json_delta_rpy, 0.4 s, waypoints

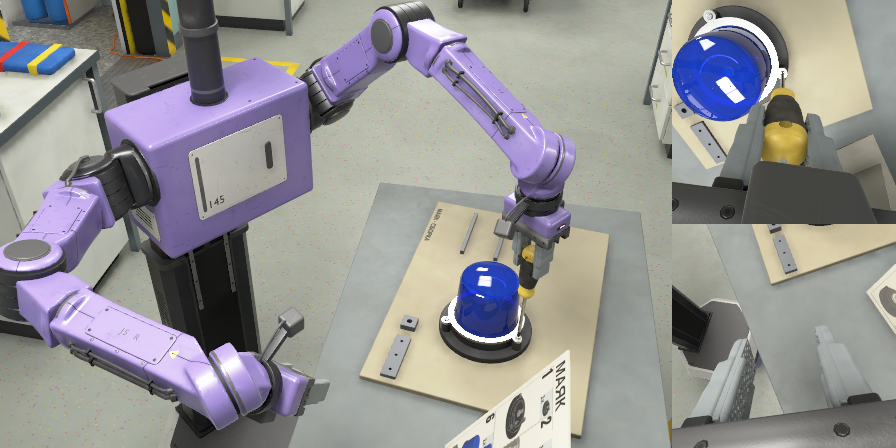R 561 -200 1081, -24 67 -71, 94 34 0, 50. L 610 233 1077, 1 8 -100, 100 -8 0, 32. Base. Camera 1110 -573 1864, -62 50 -61, 64 76 -3

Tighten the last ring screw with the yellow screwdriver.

{"right": {"position": {"x": 0.1, "y": 0.4, "z": -0.1}}, "left": {"position": {"x": -1.6, "y": 1.3, "z": -3.2}, "rotation": {"roll": 0.0, "pitch": 0.0, "yaw": -54.7}, "grip": 0.00}}
